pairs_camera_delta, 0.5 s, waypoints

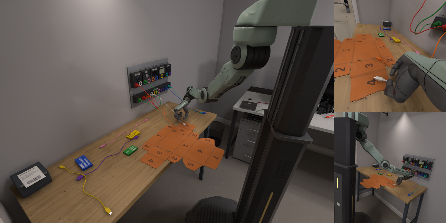R 119 72 1334, 13 99 2, -96 13 -26, 4, tips 22 40 129, 24 73 131, 8 52 89, -14 48 79. Base. Camera 689, 0 -89 -45

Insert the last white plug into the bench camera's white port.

position x=+9 y=+26 z=-5 rotation rx=+0.1 ry=-4.0 rz=-2.0 grip=-1 thumb thumb_x=+0 thumb_y=+0 thumb_z=+0 index index_x=+0 index_y=+0 index_z=+0 middle middle_x=+0 middle_y=+0 middle_z=+0 ring ring_x=+0 ring_y=+0 ring_z=+0 | base forward=+0 left=+0 turn_left=+0.0
